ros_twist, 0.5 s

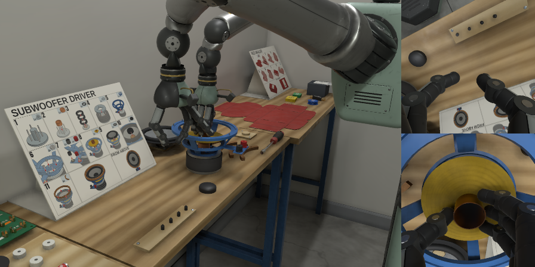R 527 -2 985, -1 5 -100, -8 100 5, 36, tips 0 -26 145, 23 20 145, 0 27 147, -23 20 145. L 466 298 1054, 0 1 -100, 51 86 1, 21, tips 0 20 145, 23 -100 131, 0 -18 147, -23 -98 133. Base. Camera -15 1076 1380, 43 -84 -32, -88 -47 3

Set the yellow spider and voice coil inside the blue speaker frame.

right_twist: {linear: {x: -0.002, y: 0.002, z: -0.010}, angular: {x: 0.00, y: 0.00, z: 0.00}}
right_gripper: {position: 0.021}
right_thumb: {thumb_x: 0.000, thumb_y: 0.000, thumb_z: 0.000}
right_index: {index_x: 0.000, index_y: 0.000, index_z: 0.000}
right_middle: {middle_x: 0.000, middle_y: 0.000, middle_z: 0.000}
right_ring: {ring_x: 0.000, ring_y: 0.000, ring_z: 0.000}
left_twist: {linear: {x: 0.000, y: 0.001, z: 0.000}, angular: {x: 0.00, y: 0.00, z: 0.00}}
left_gripper: {position: 0.021}
left_thumb: {thumb_x: 0.000, thumb_y: 0.000, thumb_z: 0.000}
left_index: {index_x: 0.000, index_y: 0.000, index_z: 0.000}
left_middle: {middle_x: 0.000, middle_y: 0.000, middle_z: 0.000}
left_ring: {ring_x: 0.000, ring_y: 0.000, ring_z: 0.000}
cmd_vel: {linear: {x: 0.000, y: 0.000}, angular: {z: 0.000}}
